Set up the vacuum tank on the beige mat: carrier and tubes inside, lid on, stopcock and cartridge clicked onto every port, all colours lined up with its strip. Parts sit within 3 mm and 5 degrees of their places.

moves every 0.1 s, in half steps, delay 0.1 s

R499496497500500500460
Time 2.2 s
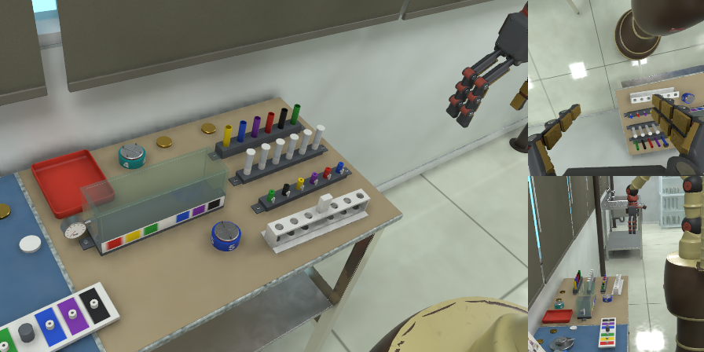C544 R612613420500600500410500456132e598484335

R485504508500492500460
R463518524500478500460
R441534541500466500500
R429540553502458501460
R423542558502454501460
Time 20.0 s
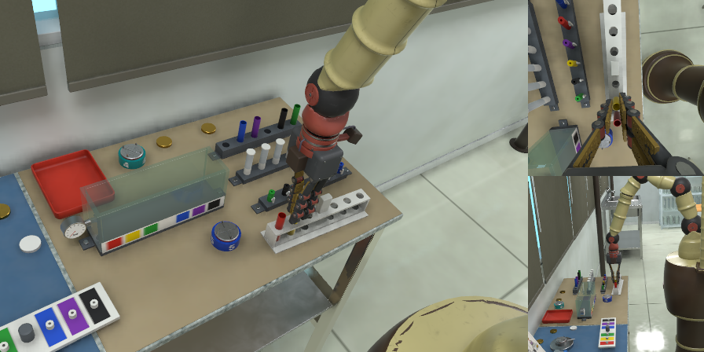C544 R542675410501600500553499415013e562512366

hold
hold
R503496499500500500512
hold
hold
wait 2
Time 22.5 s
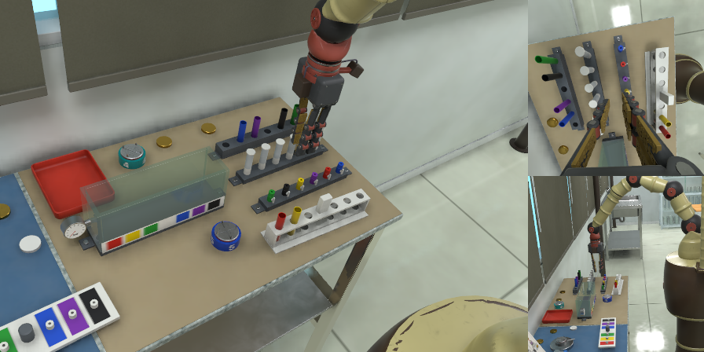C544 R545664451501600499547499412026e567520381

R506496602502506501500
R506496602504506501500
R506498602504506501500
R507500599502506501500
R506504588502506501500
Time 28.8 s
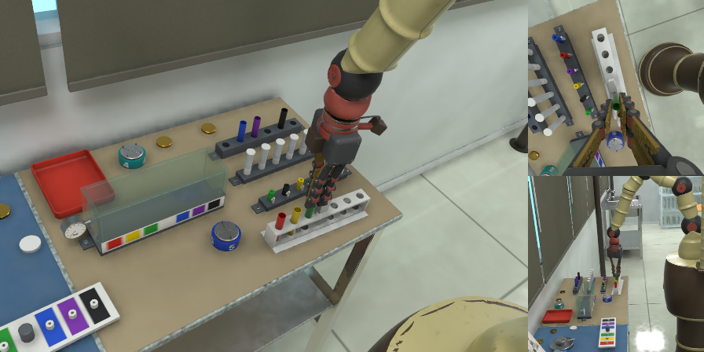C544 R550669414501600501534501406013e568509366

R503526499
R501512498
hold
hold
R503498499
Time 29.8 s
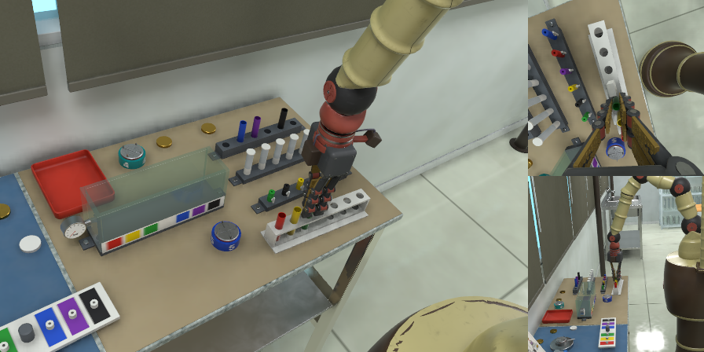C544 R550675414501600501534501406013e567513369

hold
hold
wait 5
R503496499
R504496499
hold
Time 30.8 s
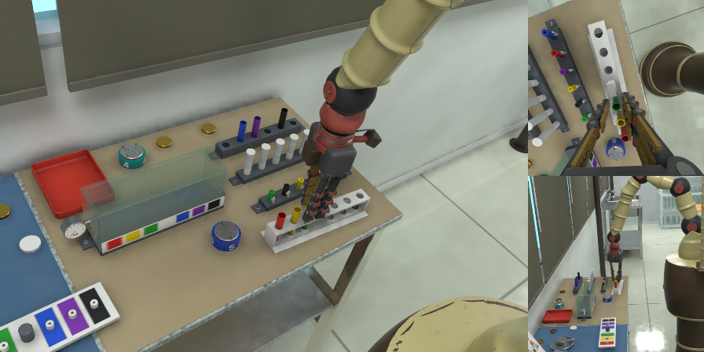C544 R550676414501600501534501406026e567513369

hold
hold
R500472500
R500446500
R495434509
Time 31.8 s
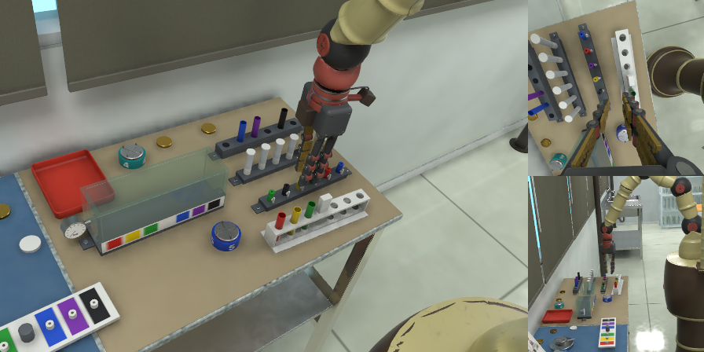C544 R543661426501600500542500409026e567508366

R449500583502480501500
R450502581502480501500
R450502581502480501500
R449504583501480503500
R449504583501478503500
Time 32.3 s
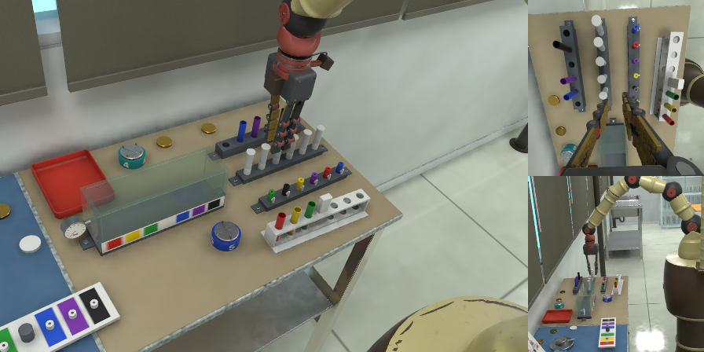C544 R529662449501600500558499419026e560519378

R452504581502478501500
R453506578502478501500
R457510571501480503500
R470516551501488503500
R482518530
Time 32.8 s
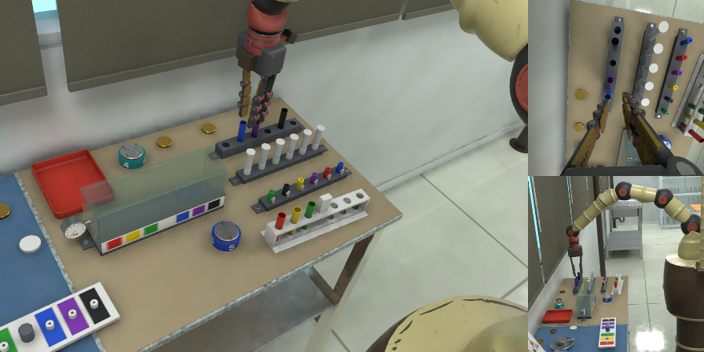C544 R516665470501600499573499432026e553535390

R494510513
hold
hold
hold
R503514499
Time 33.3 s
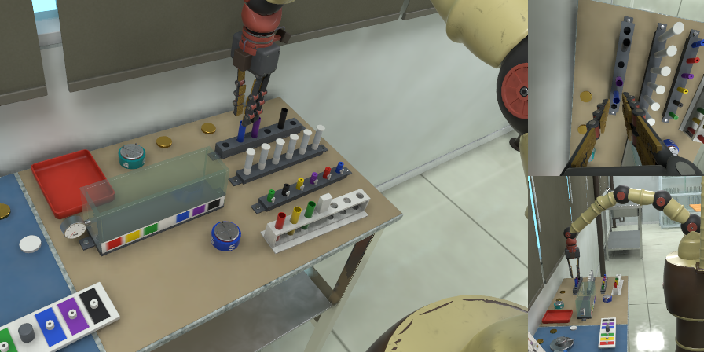C544 R514668472500600500573500432026e551540392

R503530499500500500483
R503538497
R503528499
R503514497
R503502497
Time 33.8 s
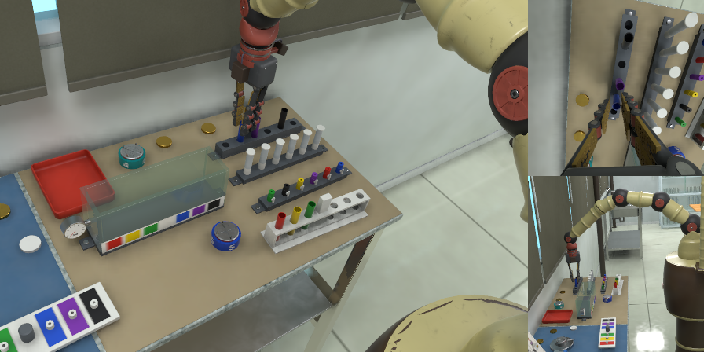C544 R514675472500600500573499432019e550545394

hold
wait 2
R503498499500500500495
hold
R503496499
hold
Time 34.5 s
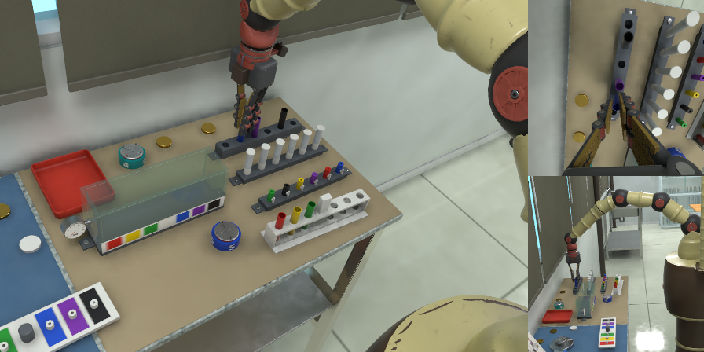C544 R514676472500600500573500432013e550545394

R503492499
R503470499
R503446497
R509426492
R518420483
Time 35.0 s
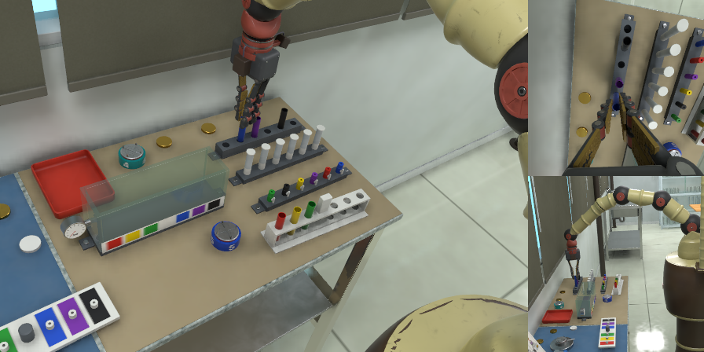C544 R514669472500600500573500432013e551541393

R535426467
R553442451500502500500
R568466435
R577484427498502499500
R580496424498504499500
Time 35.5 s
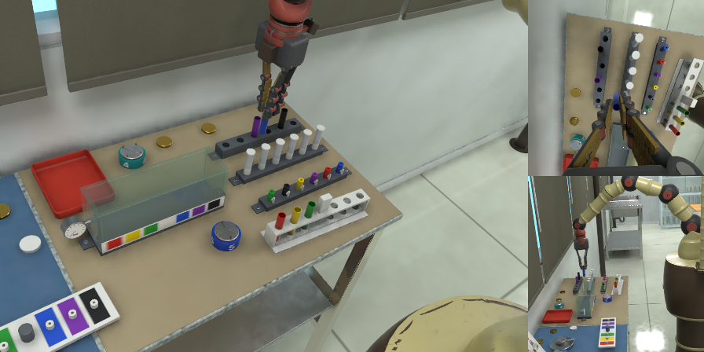C544 R527654460500600501573501431013e558523383

R580496424
R580498422498502499500
R580498422499502497500
R580500422499504497500
R580502424
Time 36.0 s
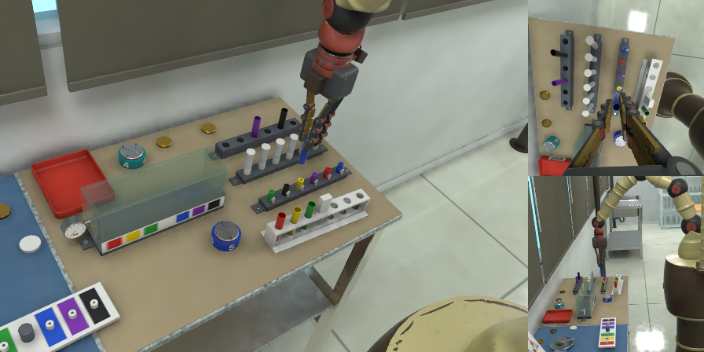C544 R548654439500600501571501429013e570510371

R577510427498502499500
R568518437498502499500
R545528457
R524532478
R509520492
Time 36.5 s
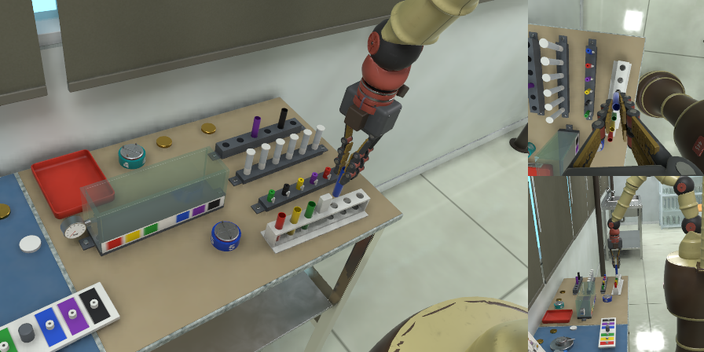C544 R564660424500600500569501428013e578505364

hold
R501496496
hold
hold
hold
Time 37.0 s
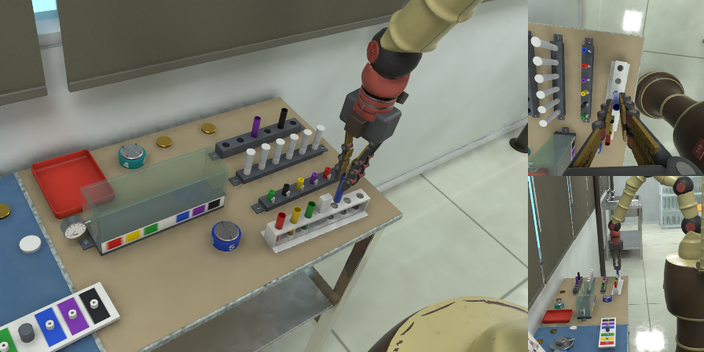C544 R565662423500600500570500428013e578506366

R500508500500502500500
R500520500498502499500
R501526498
R501526498
R501532498
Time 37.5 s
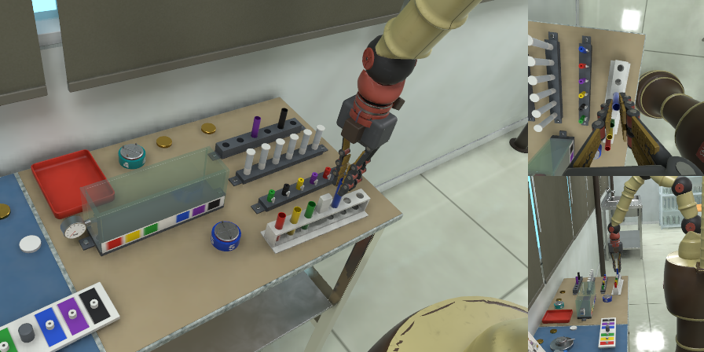C544 R564666423501600499569499428013e577509369

R501538498
R501536498
R501526498
R501512496
hold
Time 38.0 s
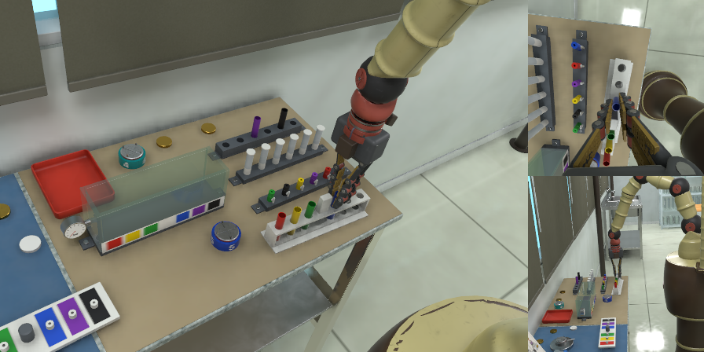C544 R564675423501600499569499428013e576515374

hold
R503498499502500501513
hold
R501496498500500500500
hold
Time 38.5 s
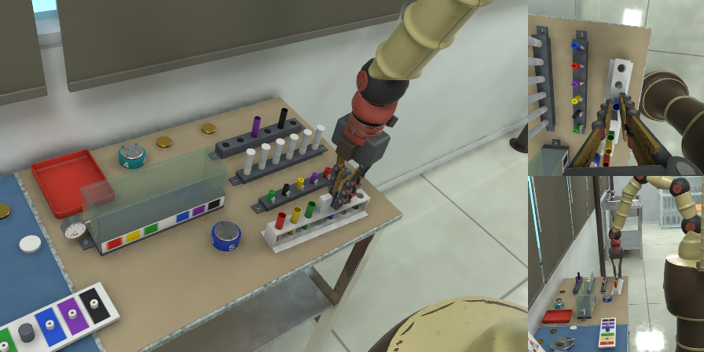C544 R565676423500600500569500428016e576515374

R500496500
hold
hold
hold
R501472498
R500446500
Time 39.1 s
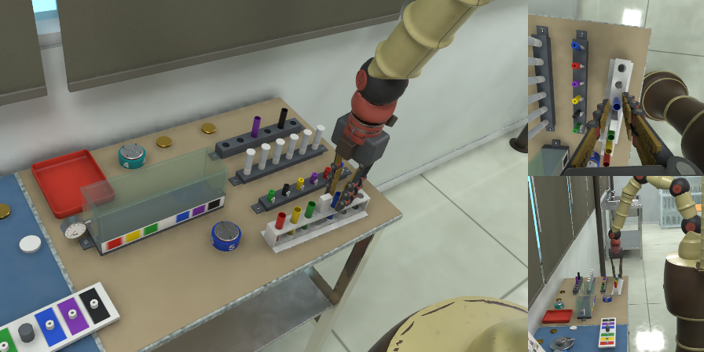C544 R564675423501600500569499428026e576515374

R493434508
R484442518
R468458542498504499500
R451474562500506500500
R442490572500506500500
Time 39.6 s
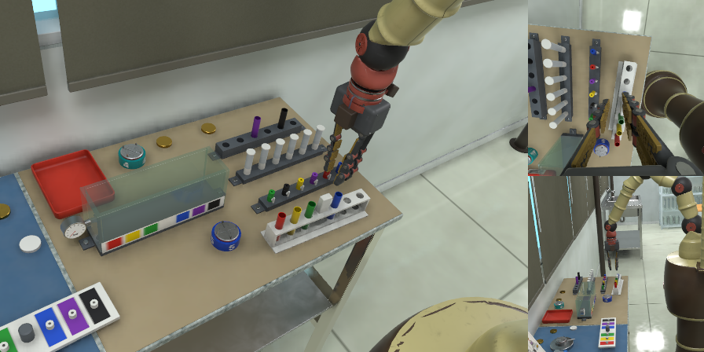C544 R559661430501600500567499426026e576508369

R441496576500506500500
R440500578500506500500
R441502576502506501500
R441502576501506503500
R440502578501506503500
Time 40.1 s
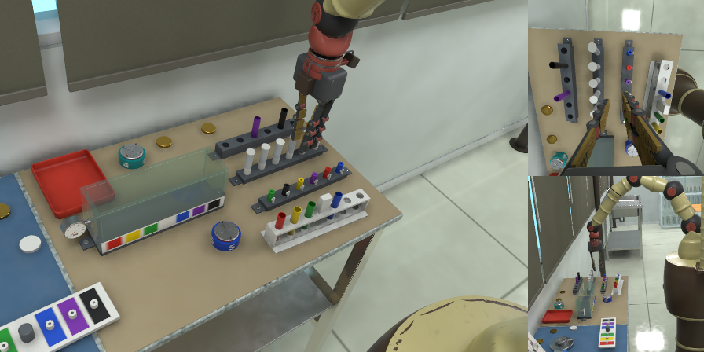C544 R543662451501600499563499423026e567518379

R440504578502506501500
R441506576502506501500
R442506572504506501500
R450508566503506503500
R464514548
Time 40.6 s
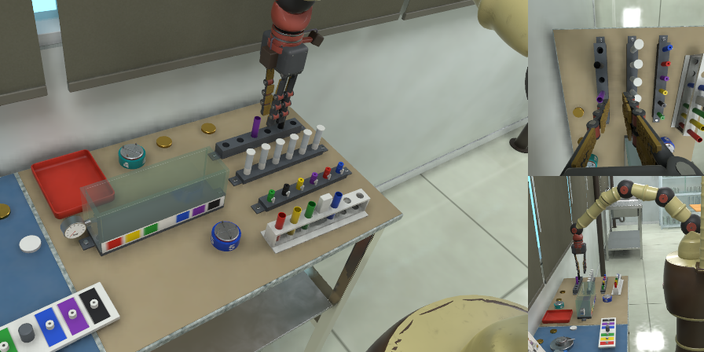C544 R527664472501600499559499419026e559533391

R479518529
R490512512
hold
hold
hold
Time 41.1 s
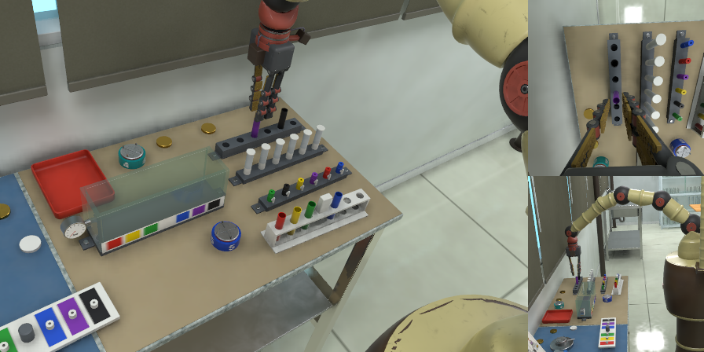C544 R522668478500600500558500419026e556542395

R503514499
R503532499500502500483
R503538499
R502528501
R503514499
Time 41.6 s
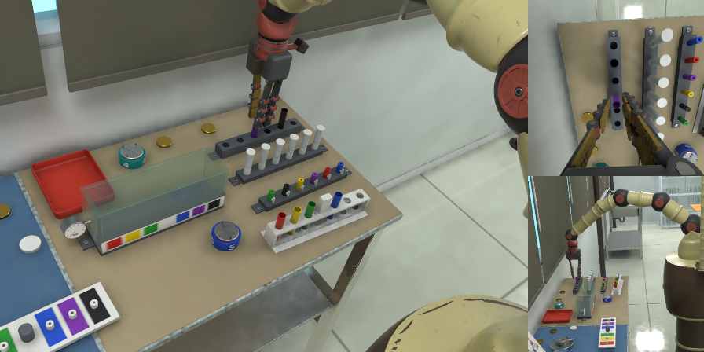C544 R522674478500600500557500418026e555545396

hold
hold
hold
R501498498
hold
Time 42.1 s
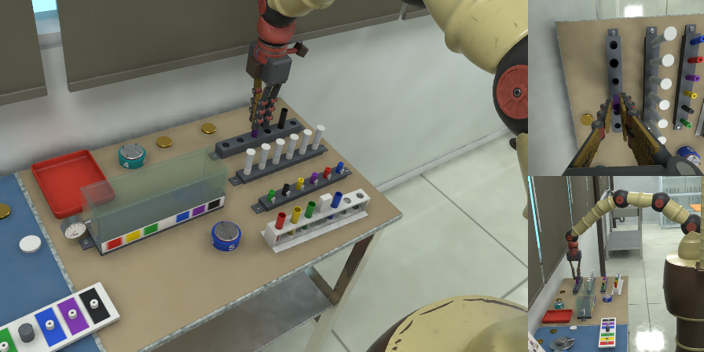C544 R522675478500600500557500418014e555547397

R501498498500500500495
hold
hold
R503472497
R503446497
R509422492
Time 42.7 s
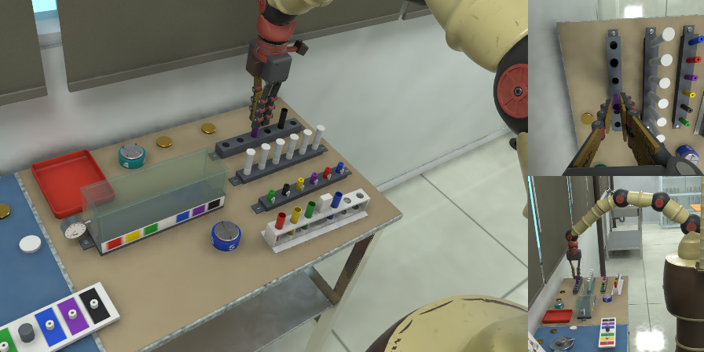C544 R522672478500600500557500418014e555546396

R516420482
R533426466
R551442449
R567464433498502499500
R575484425498504499500
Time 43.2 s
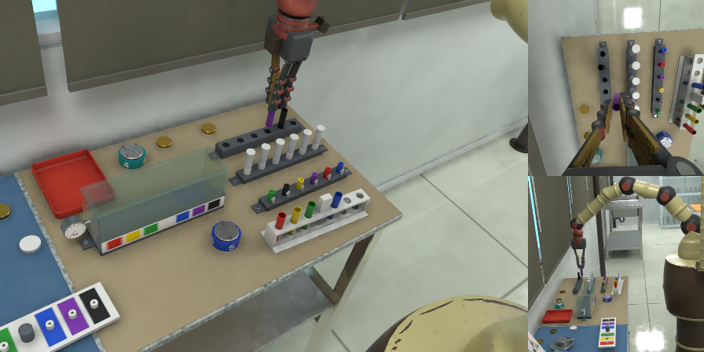C544 R530655470500600501557501418014e560528388

R580496422498504499500
R580498422
R579498420499502497500
R579498420499504497500
R579498420
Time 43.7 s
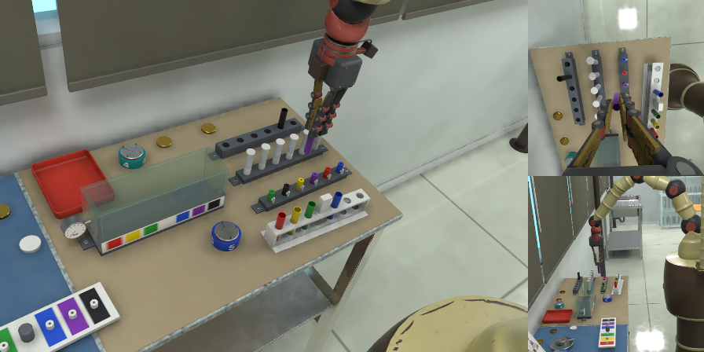C544 R551654449500600501555501416014e571513376

R579500422498504499500
R573510426
R564520434
R545528455499502497500
R524532476
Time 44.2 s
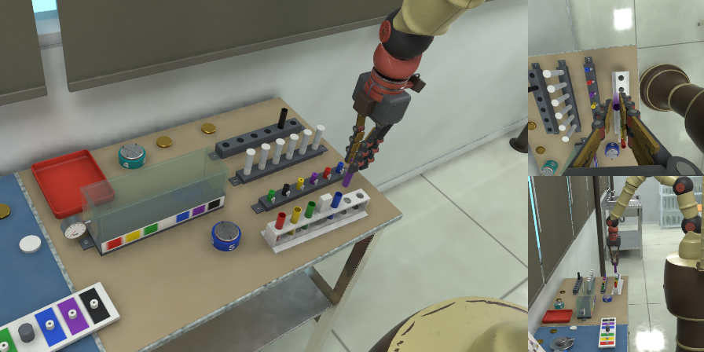C544 R570658430500600500553500415014e581506367

R509522490
hold
hold
hold
hold
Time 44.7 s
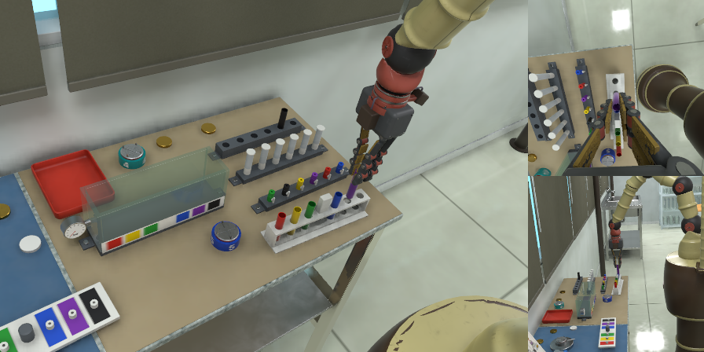C544 R572662428501600500552499415014e582507368

hold
R500508500
R500520500
R500526500
R500524500502500501500
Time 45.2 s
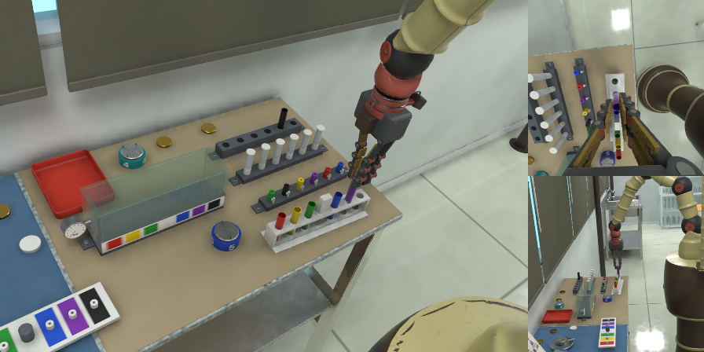C544 R572665428501600499552499415014e582509369

R501532498
R501540496
R501536498
R501526498
R501510498
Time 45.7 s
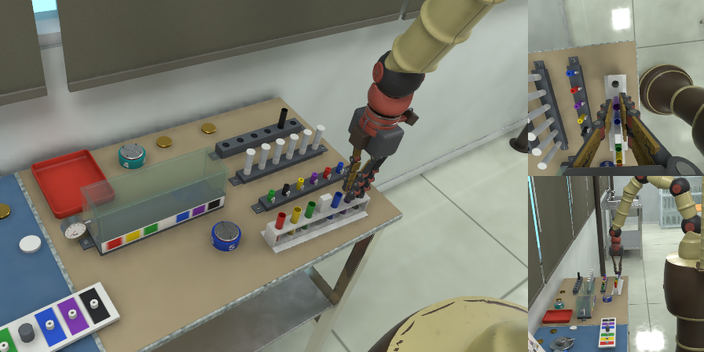C544 R572674428501600500552500415014e581515375

hold
R501500498
hold
R501500498500500500512
hold
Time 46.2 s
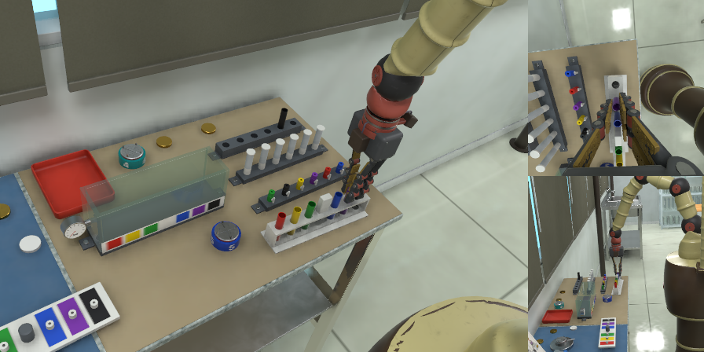C544 R572675428501600500552500415014e581516376

hold
hold
hold
hold
hold
hold
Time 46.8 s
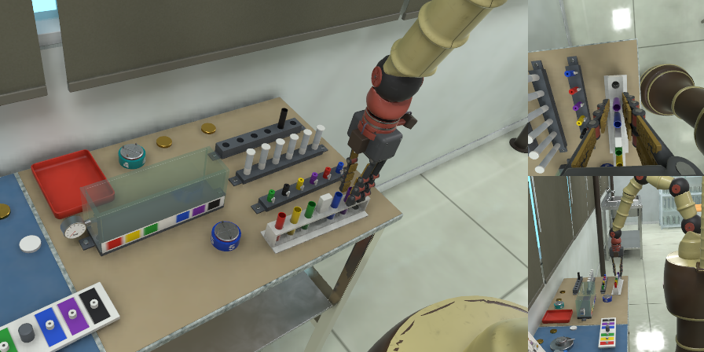C544 R572676428501600500552500415026e581516376

hold
hold
R501470498
R499446502
R494442513
R484460526
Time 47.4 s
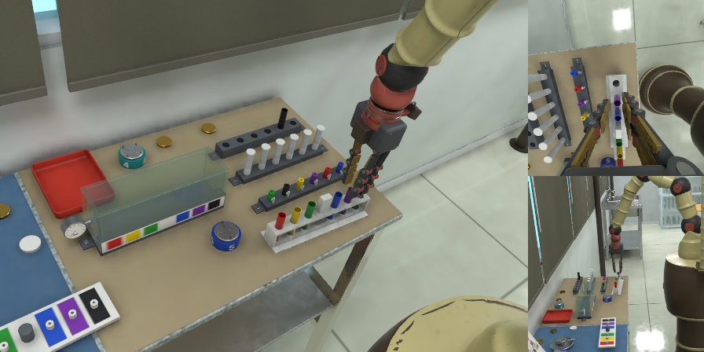C544 R572669429501600501552500415026e581512373

R470476551500498500500
R461484572500496500500
R456490583
R453494586499498502500
R453496584499496502500
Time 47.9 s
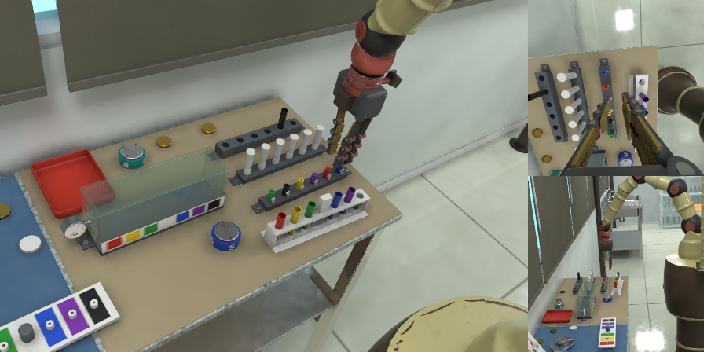C544 R563664446501600500554500416026e577515377

R453494586
R451494585502498501500
R453496586502498501500
R453498584502498501500
R453498584502496501500
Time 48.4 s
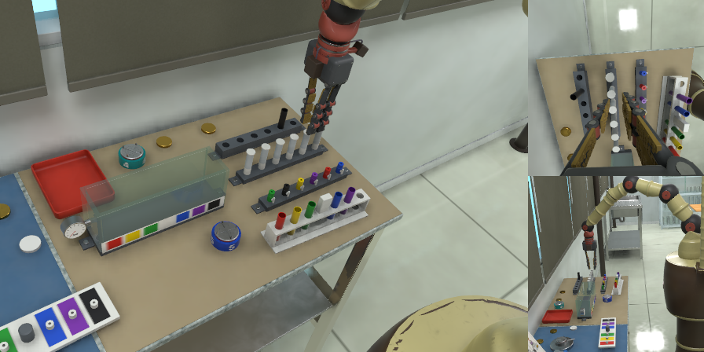C544 R550664470501600499556499417026e571527389

R454500580
R461502574504498501500
R471510552
R482514530
R492510512
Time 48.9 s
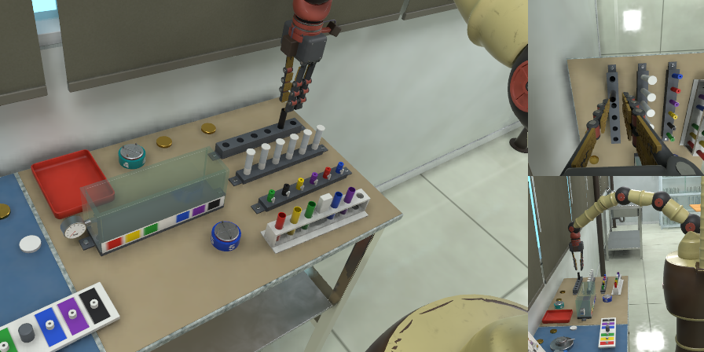C544 R539666489501600499557499418026e565544400

hold
hold
hold
hold
hold
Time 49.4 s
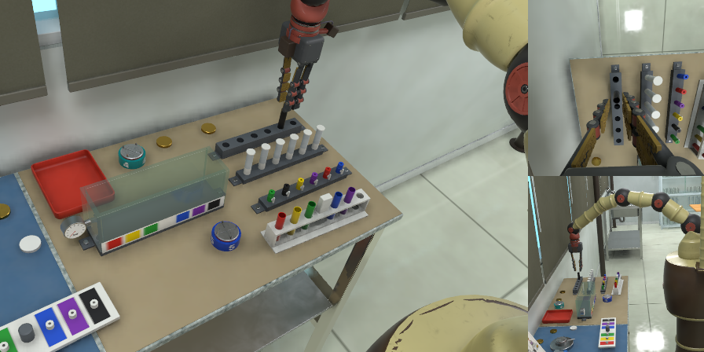C544 R539667490500600500557500418026e564546401

hold
R501498496
hold
hold
hold
R501512498
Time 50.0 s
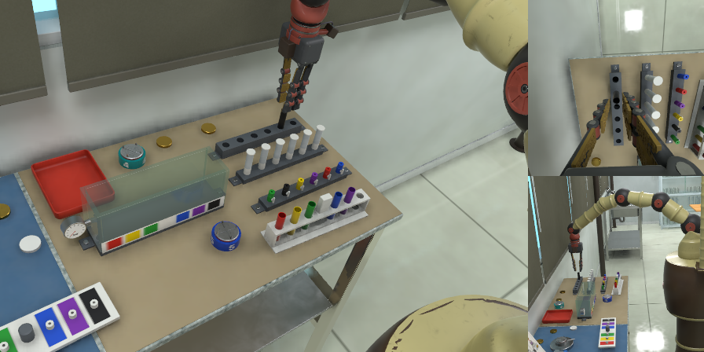C544 R539668490500600500557500418026e564546401

R501528498500500500484
R501536496
R503530499
R503516497
hold
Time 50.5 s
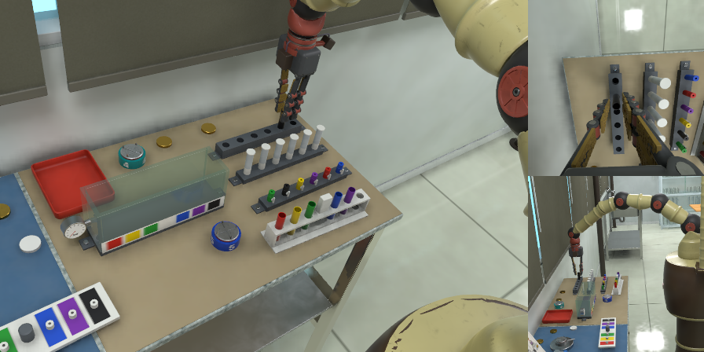C544 R539676490501600500557500418026e564551402

hold
hold
hold
hold
R501470498500500500495
R501444496
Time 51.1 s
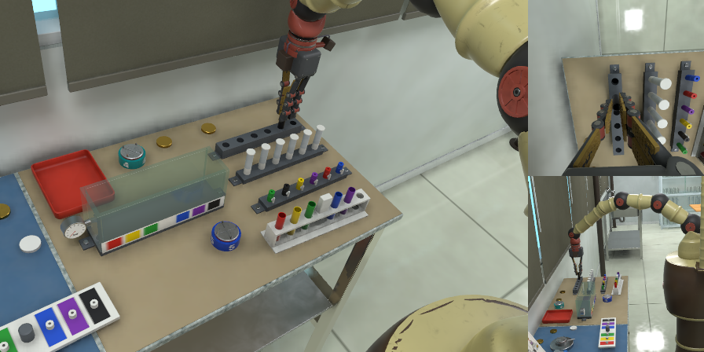C544 R539675490500600500557500418014e564551402

R505422491
R513422479
R526428462
R541444442
R555466425498502499500
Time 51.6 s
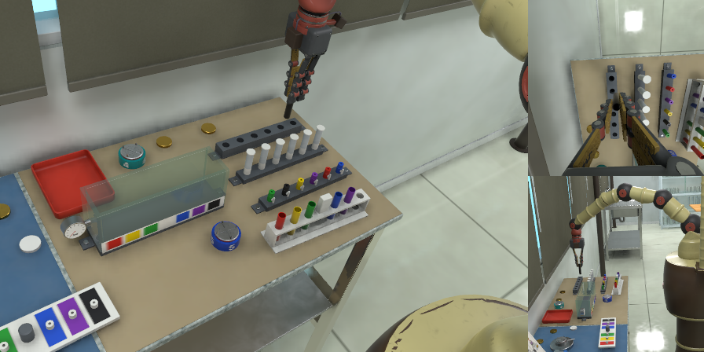C544 R542658485500600501557501418014e566537396

R562482414498504499500
R566494409
R566498409498502499500
R566500409498504499500
R564500409
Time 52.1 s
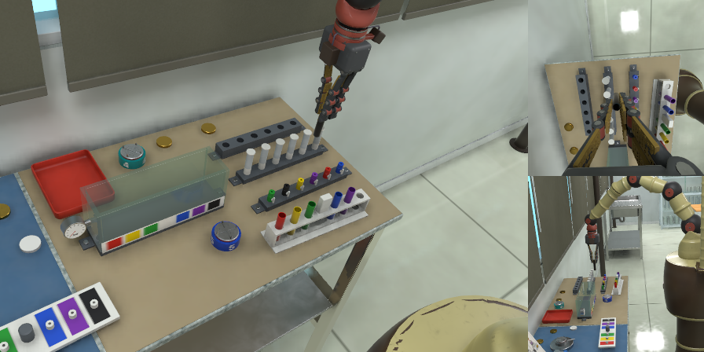C544 R558654463500600501556501417014e575518383

R564500409498504499500
R563500411
R561508416498502499500
R555518425496502499500
R537530449
